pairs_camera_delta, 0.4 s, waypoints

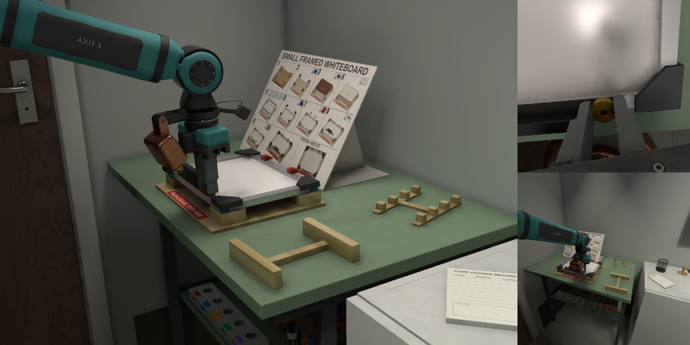R -98 25 1184, 7 94 33, 58 23 -78, 21. Base. Camera 1258, -5 -95 -32

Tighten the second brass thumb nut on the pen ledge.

position x=-1 y=-1 z=+0 rotation rx=-0.4 ry=-9.3 rz=-3.1 grip=+10 | base forward=+0 left=+0 turn_left=+0.0
